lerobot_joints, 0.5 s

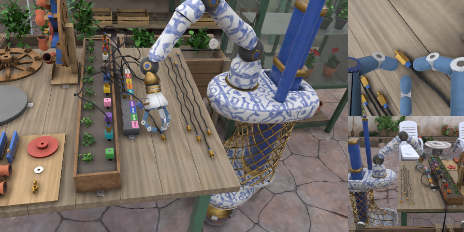R joints -6 42 10 100 43 46 58, 496 255 25, -12 57 -81, 18 -79 -59, 26, tips 0 -21 132, 18 10 133, -18 10 132. Torso joints 491. Base. Camera 698 1093 805, -22 -75 -63, -97 21 9
{"j1.pos": -5.9, "j2.pos": 41.8, "j3.pos": 10.0, "j4.pos": 100.3, "j5.pos": 42.7, "j6.pos": 46.0, "j7.pos": 58.4, "grip.pos": 18, "thumb_x.pos": 0.0, "thumb_y.pos": -21.3, "thumb_z.pos": 132.4, "index_x.pos": 17.8, "index_y.pos": 10.3, "index_z.pos": 132.5, "middle_x.pos": -17.9, "middle_y.pos": 10.3, "middle_z.pos": 132.0, "t1.pos": 491.4, "forward.pos": 0.0, "left.pos": 0.0, "turn_left.pos": 0.0}

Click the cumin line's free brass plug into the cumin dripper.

{"j1.pos": -6.7, "j2.pos": 43.2, "j3.pos": 11.4, "j4.pos": 102.6, "j5.pos": 45.8, "j6.pos": 40.7, "j7.pos": 58.0, "grip.pos": 18, "thumb_x.pos": 0.0, "thumb_y.pos": -21.3, "thumb_z.pos": 132.2, "index_x.pos": 17.9, "index_y.pos": 10.3, "index_z.pos": 132.0, "middle_x.pos": -18.2, "middle_y.pos": 10.5, "middle_z.pos": 132.2, "t1.pos": 491.2, "forward.pos": 0.0, "left.pos": -0.1, "turn_left.pos": 0.0}
